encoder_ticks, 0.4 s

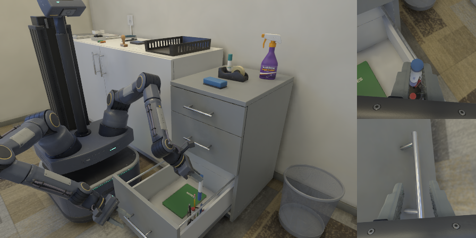R joints 37 71 27 109 -8 -17 -20, 501 -103 227, 50 51 -70, 0 -81 -59, 36. L joints -13 64 0 69 -76 60 -66, 670 183 386, 41 54 -73, 81 -59 2, 16. Torso joints 21. Camera 1157 -440 1041, -63 64 -43, 72 70 -1
2470,2857,2359,3285,1961,1852,1819,36,1897,2779,2052,2836,1178,2726,1294,16,21

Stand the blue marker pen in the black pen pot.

2470,2857,2359,3285,1960,1852,1819,36,1918,2860,2042,2816,1135,2690,1358,0,21
